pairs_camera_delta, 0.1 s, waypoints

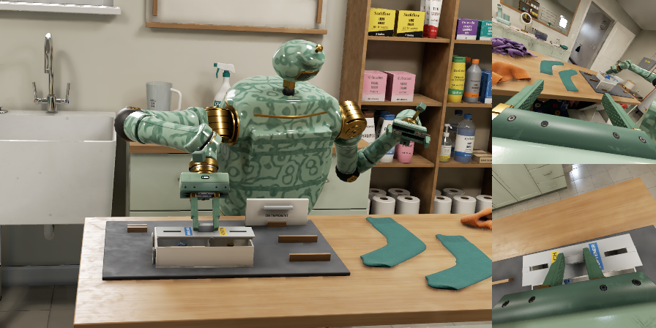R -91 138 1602, 6 91 -41, -99 -1 -16, 35. L 515 -78 2252, -22 31 -93, -95 -28 13, 110. Base. Camera 652, 5 -97 -26

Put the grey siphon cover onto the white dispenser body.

R: position x=+1 y=+4 z=+1 rotation rx=+0.0 ry=+0.3 rz=+0.0 grip=-10 | L: position x=+0 y=+0 z=+0 rotation rx=-0.2 ry=+0.1 rz=+0.0 | base forward=+0 left=+0 turn_left=+0.0
